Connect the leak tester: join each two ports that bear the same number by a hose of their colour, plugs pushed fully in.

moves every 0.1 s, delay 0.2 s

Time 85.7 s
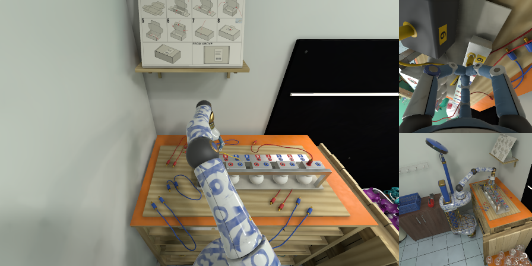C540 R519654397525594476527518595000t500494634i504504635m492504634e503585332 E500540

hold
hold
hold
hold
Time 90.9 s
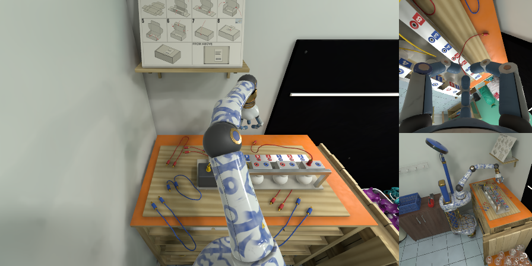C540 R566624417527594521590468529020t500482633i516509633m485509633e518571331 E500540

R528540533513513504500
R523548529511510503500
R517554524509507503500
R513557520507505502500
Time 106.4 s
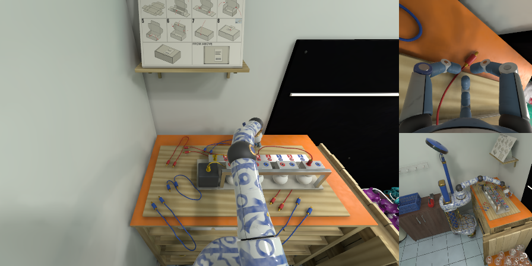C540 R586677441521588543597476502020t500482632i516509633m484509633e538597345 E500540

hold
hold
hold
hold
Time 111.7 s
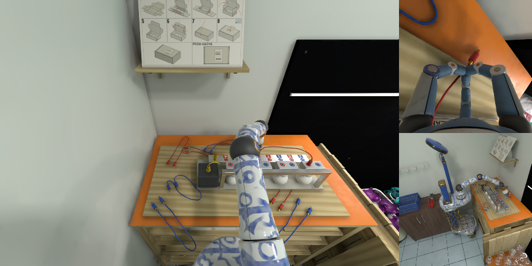C540 R584675436517588544597477510000t500493634i506503635m494505635e535588342 E500540

Rt500507496i492495494m508494494
Rt500506496
hold
hold
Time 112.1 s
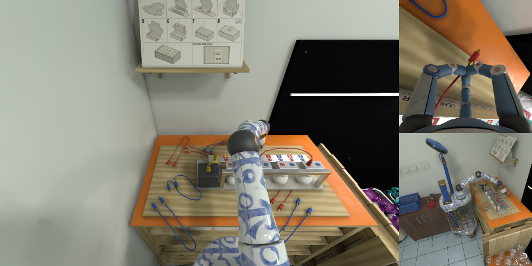C540 R583671431517588544597477510000t500493634i506504635m494505635e533584340 E500540

hold
R501490500500501500500
R502478499500502500500
R502462499500503500500
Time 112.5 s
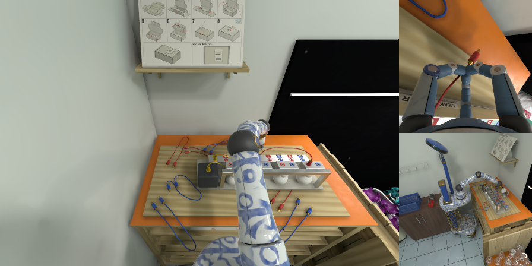C540 R583671431517588543597477510000t500493634i506503635m494505635e533583340 E500540

R503449499499504500500
R504442498499505501500
R506441498499506501500t500507495i491495493m509494493
R508443497499508501500t500508495i490494492e503492496
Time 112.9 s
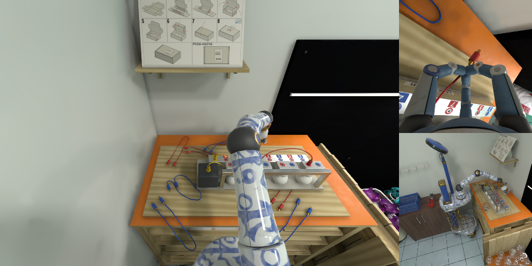C540 R585653431519589542597477505000t500493634i506503635m494505635e532576336 E500540

R510454496498511501500t500509494i489494491m511493492
R514493496498514501500i488493491m511492491
R517534495498516501500t500510493i487492489m512491490
R513556497499513500500
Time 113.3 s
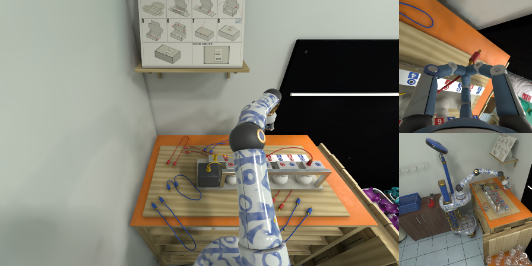C540 R589631429523590537597478492000t500493634i506504635m494505635e534575336 E500540

R507560498500507500500
R504560498500505500500
R504559498500504500500
R503555498500503500500
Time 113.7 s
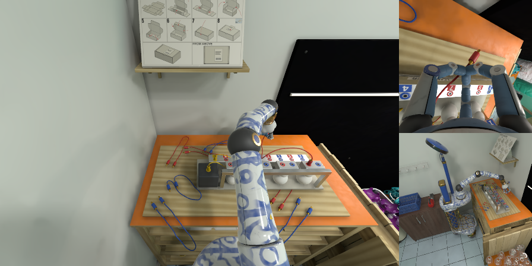C540 R594655428528591532595479476000t500493634i506503635m494505635e533586341 E500540

R503546499500502500500e499526508
R502530499e498519505
R500516500500501499500t500509493i488493490m512492490e499509502
Rt500504495i493496492m507495493e500503501
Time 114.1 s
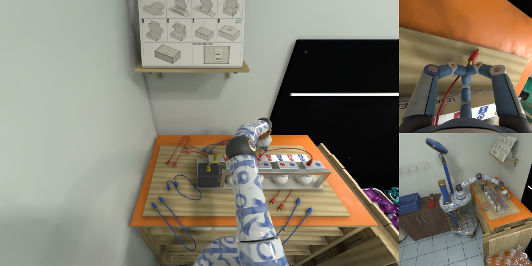C540 R595677427529591530594479472000t500493634i506503635m494505635e533596344 E500540

Rt500495497i503502496m497500496
R500500500t500488500i510506498m490504498
Rt500488501i510506500m489506500
Rt500493500i508504501m492505501
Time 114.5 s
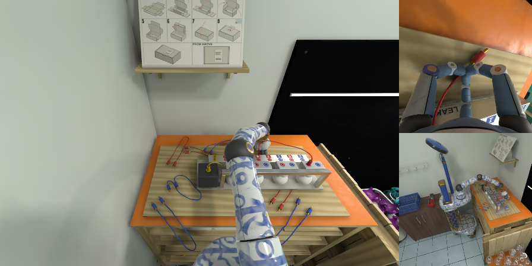C540 R595680427530591530593478471002t500491632i507504632m493504632e533597345 E500540

Rt500498499
Rm499500500
R500499500
R500495500
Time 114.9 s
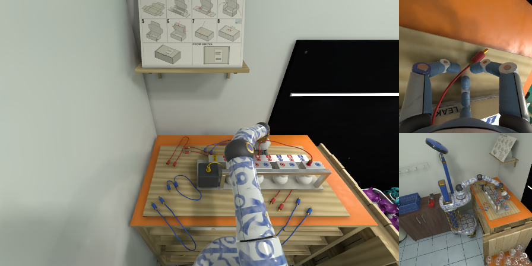C540 R595680427530591530593478471022t500481632i516509633m483510632e533597345 E500540

R500490500
R500483500
R500480500
R500487499
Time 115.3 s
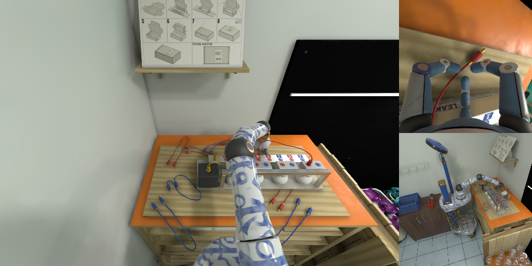C540 R595676427530590530593478471022t500481632i517509633m483509632e533595344 E500540

hold
R500499500
hold
hold
hold
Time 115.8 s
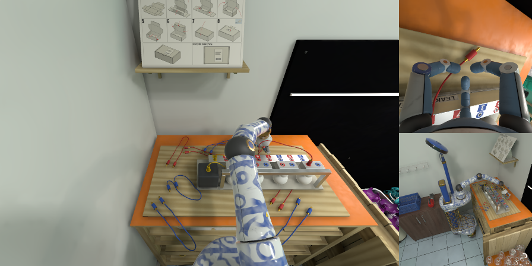C540 R595672427530591530593478471022t500481632i517509633m483509632e533593343 E500540

hold
R500496500t500501500i498499499m501500500
R500490500t500503498i495498497m504498497
R500478500t500501499i498499499m501500499
R500466500t500503499i496498498m504498498
R500453500t500505498i494497497m506497497
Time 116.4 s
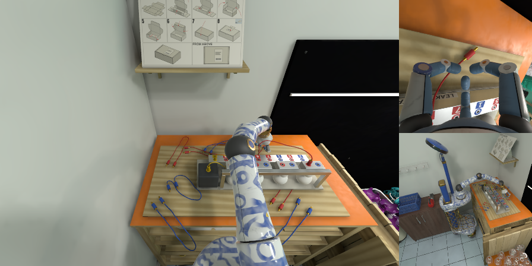C540 R595667427531590530593478471017t500483631i514508631m485508631e533591343 E500540

R501445500t500499502i502501502m499500502
R501442499500499501500t500497502e505482492
R501443500e508484493
R502455502500497500500i502501501e512488495
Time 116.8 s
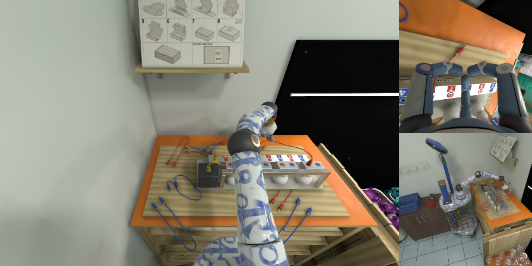C540 R595645427530591530593479472016t500483632i513508632m486508632e534582339 E500540

R504473503500495500500e512494497
R503511503500496501500
R501543503500498501500
R501558502500499500500
